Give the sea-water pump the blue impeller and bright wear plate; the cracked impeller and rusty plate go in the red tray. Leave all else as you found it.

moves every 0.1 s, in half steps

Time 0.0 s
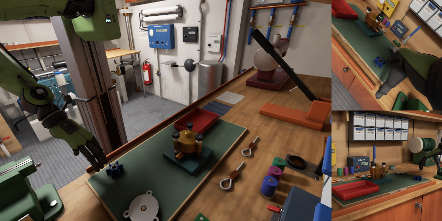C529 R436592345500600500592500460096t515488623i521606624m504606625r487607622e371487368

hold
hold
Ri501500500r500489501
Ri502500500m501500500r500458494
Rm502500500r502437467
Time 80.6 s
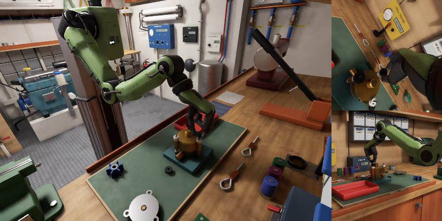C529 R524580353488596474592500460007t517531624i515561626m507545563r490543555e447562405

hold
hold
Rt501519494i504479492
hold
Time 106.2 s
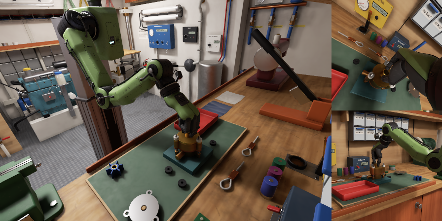C529 R516584361500600500566500425007t515531624i516562625m506544570r490540562e439568407

Rt501517495m500500497r500500497
R500496500
R500480500i503483494m500500497r500501497
R501460501
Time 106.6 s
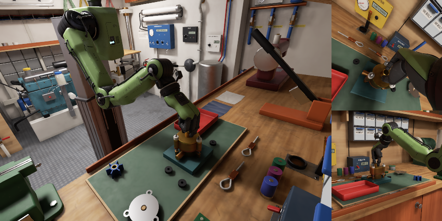C529 R516583361500600500566500425007t515531624i515562625m506544566r490541559e439568406

R501442501m500500497r500501498
R497436506499500501500
R481446521499498501500
R464464540m500501499r500501499
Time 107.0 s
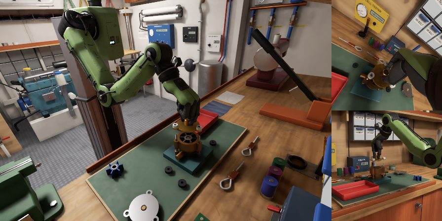C529 R515572362500600500566500425007t515531624i515562625m506544564r490542557e442565405

R448486561500496500500
R438498574500494500500
R433510580500492500500
R437520575501492501500
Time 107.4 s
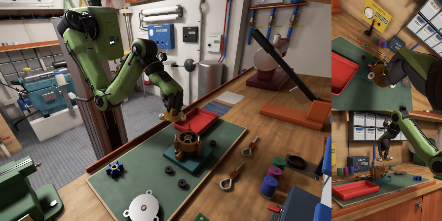C529 R502570376500600499570499428007t515531624i515562625m506545563r490542556e434572410

R452548559501492501500
R468576541501492501500
R479596527501492501500
R487598518501492501500
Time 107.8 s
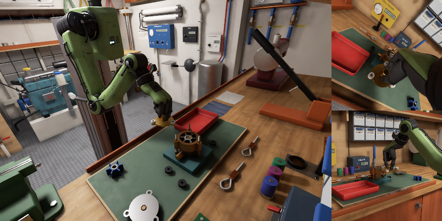C529 R494585385500600500574500432007t515531624i515562625m506545563r490542556e421581419

R492594512500494500500
R495584509501494499500
R496560507
R497536503
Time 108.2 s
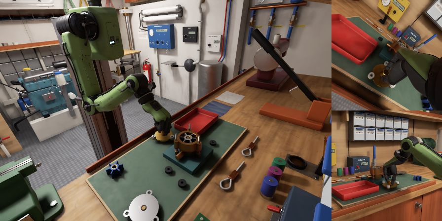C529 R493602387499600500576501435007t515531624i515562625m506545563r490542556e411584425

R500514500
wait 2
R500500500t502513496i502487496r500501500
Rt501505499i501496499r500501500
Rt500499500i500501500r500499500
Rt500498500i500502500r500499500
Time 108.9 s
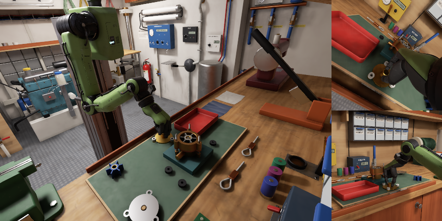C529 R493604387500600500576500435009t515530625i516563626m506545563r490543556e410584426

Rt500497500i500503500
Rt500496500i500504500
Rt500496500i500504500m500499505r500499504
Rm500500506r500499505
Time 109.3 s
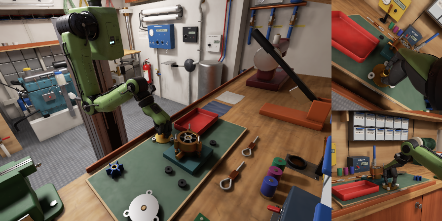C529 R493604387500600500576500435015t515526625i516568626m506544564r490542557e410584426

Rm500500506r500500506
Rm500501504r500499506
Ri499500500m500500502
Rm500500502r500499503
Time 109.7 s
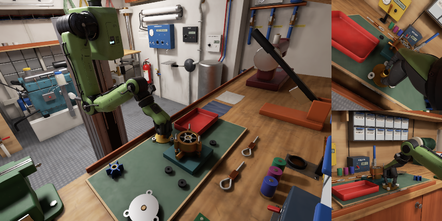C529 R493604387500600500576500435017t515525625i515569626m506544571r490540565e410584426

R500496500m500500502
R501474501m500500502
R503448500499500501500m500500502
R507428493499502501500
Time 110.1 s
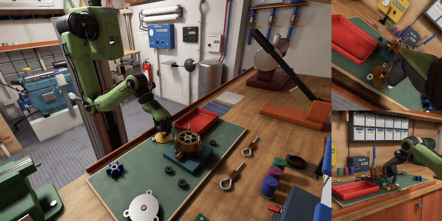C529 R493599387500600500576500435017t515525625i515569626m506544573r490540566e412584424

R515420484499504501500
R526416472499506501500m500500501
R535420462499506501500
R547434448497504503500
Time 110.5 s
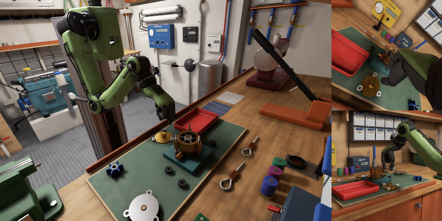C529 R498582382499600499574500432017t515525625i515569626m506544574r490540566e425579416

R556452438497502503500
R563474430497500503500
R563492428496500502500
R555500436496498502500
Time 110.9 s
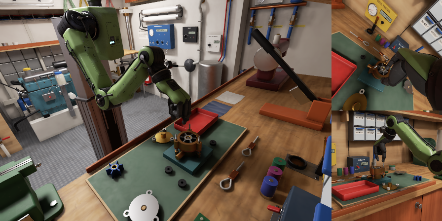C529 R510576368496600497573501432017t515525625i515569626m506544574r490540566e438569408

R543502450496498502500
R524500471
hold
R500500500
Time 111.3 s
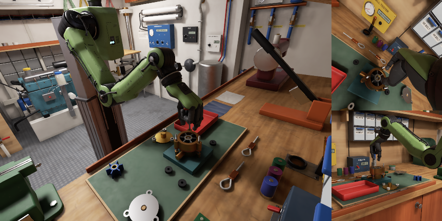C529 R516576361495600495574500432017t515525625i515569626m506544574r490540566e443565405

hold
hold
hold
Rt500499500i500502500m500500501
Rt500491502i501511502m499500512
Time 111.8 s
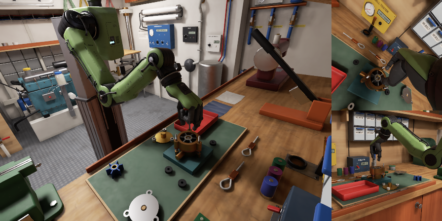C529 R516576361495600495574500432017t515524625i515569626m506544574r490540566e443565405

Rt500478502i503522502m498509532
Rt500470499i506529499m497543546
Rt500474496i506523496m500558535
Ri506513496m502547515
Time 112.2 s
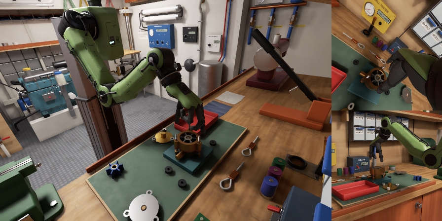C529 R516576361496600495574500432081t515495625i520600626m504582624r490540566e443565405

Rm503524501
hold
hold
R500524500500500500500m500501500
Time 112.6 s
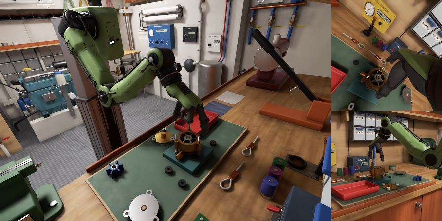C529 R516576361496600495574500432096t515488623i524602626m507606625r490540566e443565405

R499550501
R499562501501500499500
R500558500
R500548500
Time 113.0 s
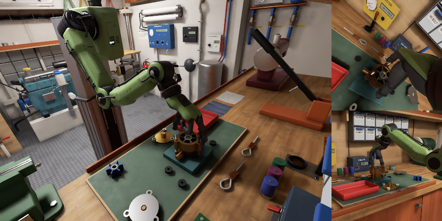C529 R516587361496600496574500432096t515488623i524602626m507606625r490540566e439569408

R501534501
R499520501
Ri500504498
hold
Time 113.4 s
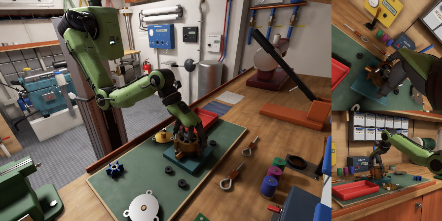C529 R516592361496600496574500433096t515488623i525604625m507606625r490540566e438570409

Ri499504498
hold
Rt500514502i499493500m500492500
Rt500518501i499488500m500487500
Rt500515501i499488500m500487500
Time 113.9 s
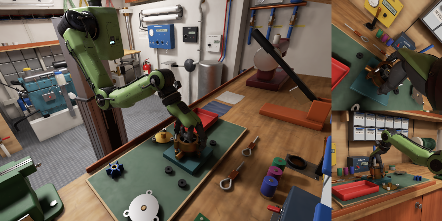C529 R516592361496600496574500433084t515500624i525598625m506601625r490540566e438570409

R500498500t500512500i499503500m500501500
Rt501511501i498495501m500494501r500500499
Rt502524500i498487502m500487501r500500497
Rt502533497i498479501m500479499
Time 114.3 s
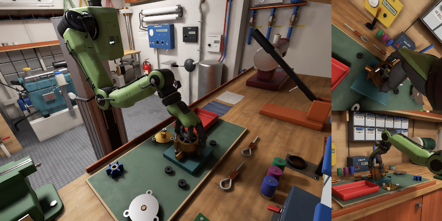C529 R516592361496600496574500433080t515503624i525596625m506601625r490540565e438570409

Rr500500497
Rt503534496i497486500m501480499r500500497
Ri497493500m501479499
Rr500501497
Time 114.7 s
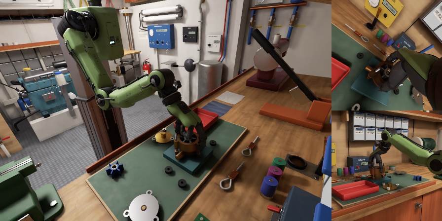C529 R516592361496600496574500433075t514504625i526588626m505600625r490540561e438570409

hold
Ri496492500r500501497
R500490497
R500472497
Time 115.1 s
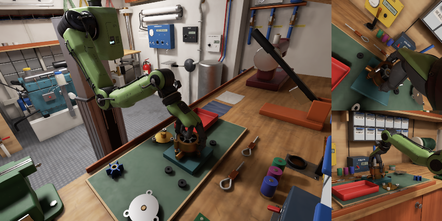C529 R516592362496600496574500433075t514504625i526589626m504600625r490541557e438570409

R500450497m502478499r500501499
R499432499
R499428499
R500426497499502501500
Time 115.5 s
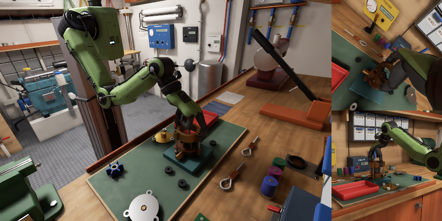C529 R516583362496600495574500433075t514504625i526588626m504600625r490542557e441567407

R487436494499506501500
R465452488500514500500
R441470482500522500500
R425486475500528500500
